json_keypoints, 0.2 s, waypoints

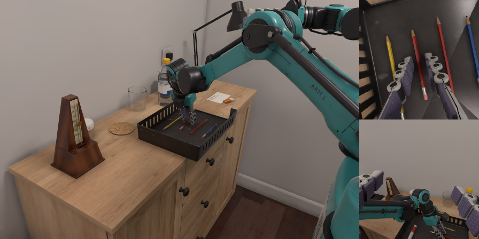R 468 -229 444, 92 39 -7, 36 -89 -29, 116. L 644 -252 26, 0 -42 -91, -100 0 0, 23. Camera 174 667 562, 43 -77 -46, -86 -51 6
{"right": {"points": [357.9, -276.1, 453.0, 443.8, -168.8, 464.5, 492.2, -289.4, 424.4]}, "left": {"points": [644.4, -202.2, 135.6, 622.8, -252.0, 26.4, 665.6, -252.0, 26.4]}}

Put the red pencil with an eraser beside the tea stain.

{"right": {"points": [357.9, -276.4, 452.8, 443.8, -169.1, 464.3, 492.2, -289.7, 424.4]}, "left": {"points": [644.5, -202.6, 135.4, 634.2, -252.4, 26.3, 654.2, -252.4, 26.2]}}
